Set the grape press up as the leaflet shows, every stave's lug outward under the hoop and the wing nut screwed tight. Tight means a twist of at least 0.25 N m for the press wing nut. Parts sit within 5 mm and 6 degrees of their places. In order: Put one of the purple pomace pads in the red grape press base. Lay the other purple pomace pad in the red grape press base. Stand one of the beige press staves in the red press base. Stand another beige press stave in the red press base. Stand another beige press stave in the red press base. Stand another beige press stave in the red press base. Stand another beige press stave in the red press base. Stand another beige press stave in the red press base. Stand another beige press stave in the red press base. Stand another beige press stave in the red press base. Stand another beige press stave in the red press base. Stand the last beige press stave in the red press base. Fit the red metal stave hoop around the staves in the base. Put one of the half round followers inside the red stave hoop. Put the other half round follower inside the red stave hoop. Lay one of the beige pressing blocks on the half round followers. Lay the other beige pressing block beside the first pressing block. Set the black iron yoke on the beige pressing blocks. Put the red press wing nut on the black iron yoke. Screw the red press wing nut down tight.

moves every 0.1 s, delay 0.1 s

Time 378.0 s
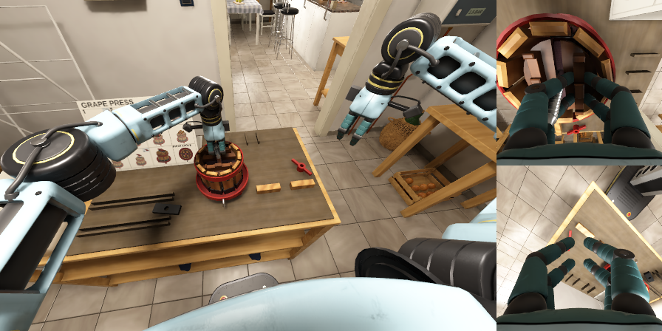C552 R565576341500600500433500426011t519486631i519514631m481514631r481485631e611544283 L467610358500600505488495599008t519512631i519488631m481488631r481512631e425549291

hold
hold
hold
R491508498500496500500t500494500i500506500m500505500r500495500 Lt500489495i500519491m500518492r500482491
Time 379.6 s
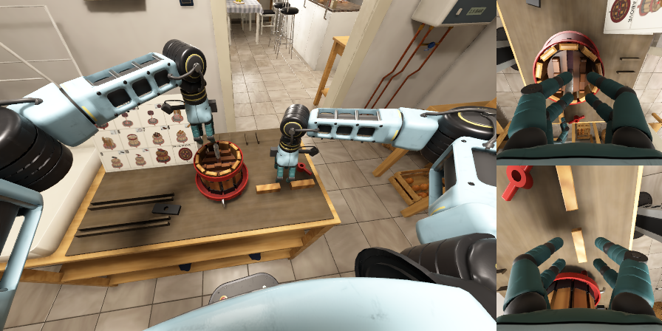C552 R521624339501600499503499400043t519470631i519530631m481530631r481470631e587551309 L456585349499600506484494599020t519518631i519482631m481483631r481517631e407536283

R483530497 L431489447497492500500
R493518499 L431491447497491500500
R498509499501499501500 L431492448497491500500
L431492447497491500500
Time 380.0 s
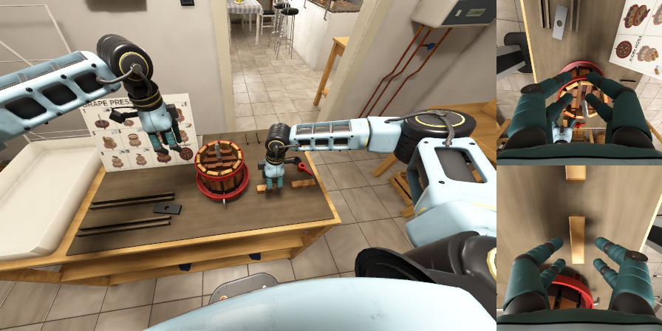C552 R516634339500600499513499401043t519470631i519530631m481530631r481470631e583554312 L434582333499600505475495597020t519518631i519482631m481482631r481517631e386535267

L431492447497491500500
L431492447497491500500
L431492448497491500500
L431492448497492500500
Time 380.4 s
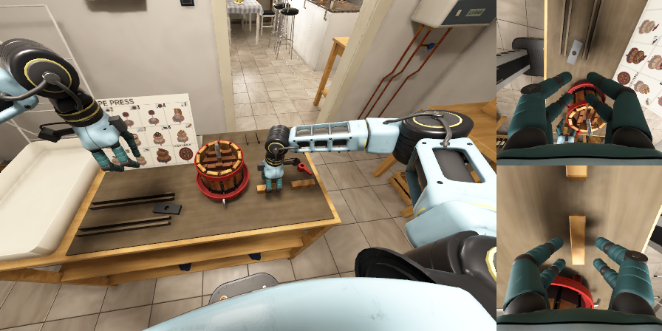C552 R516634339500600500513500401043t519470631i519530631m481530631r481470631e583554312 L411579317500600503465497594020t519518631i519482631m481482631r481517631e373538247

L433492449497492500500
L439492453498493500500
L448493460498493500500
L461495470
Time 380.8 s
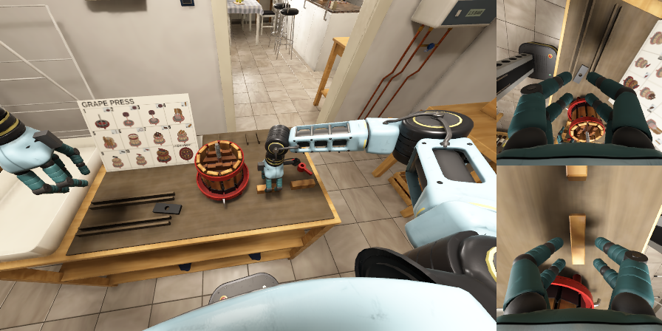C552 R516634339500600500513500401043t519470631i519530631m481530631r481470631e583554313 L390576301500600502457499590020t519518631i519482631m481482631r481517631e368542228

L474497479498496501500
L486499488
hold
hold
